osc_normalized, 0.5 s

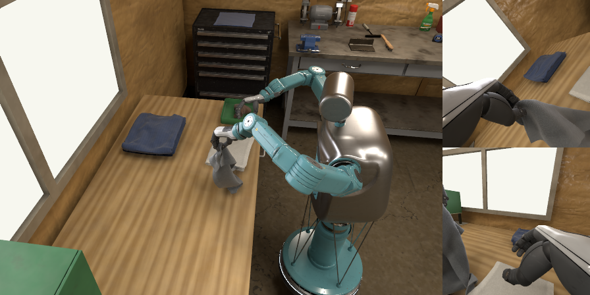R 504 -205 1032, 20 65 -73, 97 -3 25, 39, tips 15 20 124, 21 74 125, 4 74 125. L 571 137 1114, 20 -6 -98, -94 27 -20, 0, tips 22 -44 123, 22 -58 126, 5 -49 123. Base. Camera 409 1161 1979, 12 -76 -64, -99 -16 1

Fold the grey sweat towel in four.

[0.000, 0.000, 0.000, 0.000, 0.000, 0.000, 0.18, 0.000, 0.000, 0.000, 0.000, 0.000, 0.000, 0.000, 0.000, 0.000, 0.068, 0.228, -0.220, 0.002, 0.088, 0.477, 1.00, 0.000, 0.000, 0.000, 0.000, 0.000, 0.000, 0.000, 0.000, 0.000, 0.000, 0.000, 0.000]
